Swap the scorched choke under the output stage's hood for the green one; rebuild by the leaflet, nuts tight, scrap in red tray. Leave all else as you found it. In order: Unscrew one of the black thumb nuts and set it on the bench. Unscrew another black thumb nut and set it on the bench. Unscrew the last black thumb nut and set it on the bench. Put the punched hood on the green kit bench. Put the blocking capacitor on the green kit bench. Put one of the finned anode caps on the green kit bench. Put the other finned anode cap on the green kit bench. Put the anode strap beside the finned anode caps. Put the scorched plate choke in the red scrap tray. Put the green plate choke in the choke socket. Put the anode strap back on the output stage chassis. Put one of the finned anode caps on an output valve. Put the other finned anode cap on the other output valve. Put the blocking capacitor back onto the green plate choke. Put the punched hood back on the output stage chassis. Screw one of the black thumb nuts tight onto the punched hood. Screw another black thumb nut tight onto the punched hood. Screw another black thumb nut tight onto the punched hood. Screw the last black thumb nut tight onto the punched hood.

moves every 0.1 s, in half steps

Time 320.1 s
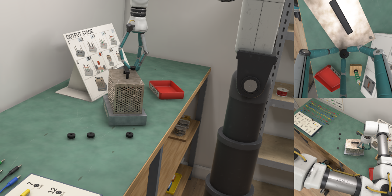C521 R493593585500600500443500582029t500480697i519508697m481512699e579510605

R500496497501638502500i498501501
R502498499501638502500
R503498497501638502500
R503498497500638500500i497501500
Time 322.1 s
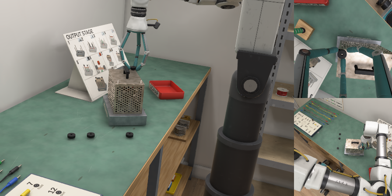C521 R493593585500600500471500404024t500480698i514508698m484511698e580516604

R500496497500640500500t500497501i502501501m498500501
R503498497500616500500t500500501i498500500m503496499
R503496497500574500500t500507499i489496497m511489496
Rt500517494i479488491m522485490
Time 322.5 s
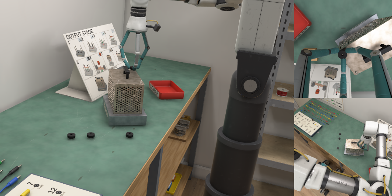C521 R493593585500600500422500438020t500483698i512506698m485511698e580518603

Rt500515494i480489491m522486490
Rt500512495
Rt500511496i480492492m521485491
R502496499t500509497i482494493m518486492
Rt500511497i480492492m521485491
R502496499500494500500
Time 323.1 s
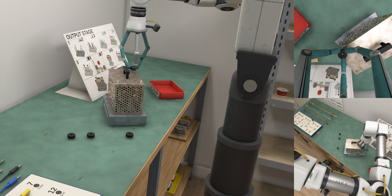C521 R493593585500600500420500439018t500484697i512505697m485511698e580518603

R502496499500456500500
R502496499500412500500t500511496i480493492
R502496499502378499500
R502496499500366500500
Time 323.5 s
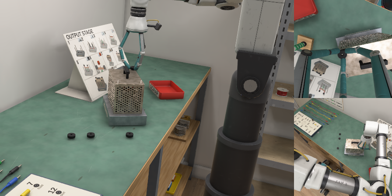C521 R493593585500600500458500409018t500484697i512505697m485510698e580517603

R502496499500362500500
R500496497500362500500
R500496497501360502500
R499496496500360500500t500506499i488497496m515492495
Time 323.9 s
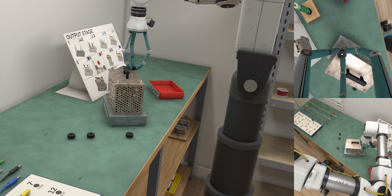C521 R493593585500600500537500407018t500483697i511505697m485509698e580515604

R501496494500360500500t500508498i485496495m517491494
R499496493500360500500t500511496i483494493m520490492
R499496493500360500500t500513495i480493492m522488491
R501496492500360500500
